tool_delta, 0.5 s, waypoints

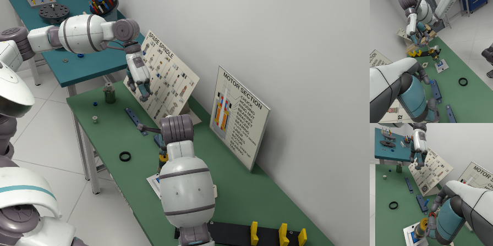R -7 916 813, -16 98 6, 22 -2 98, 6, tips 24 38 134, 27 73 136, 9 55 79. L -122 922 1075, -1 100 -1, -58 0 81, 26, tips 24 -26 133, 25 -90 136, 8 -55 93. Base. Camera 1143, 5 70 71, 100 -7 0

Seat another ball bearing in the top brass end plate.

R499500506499501500494t501505498i501494497m500500500 L500500500501500499501m500500500 B500500500
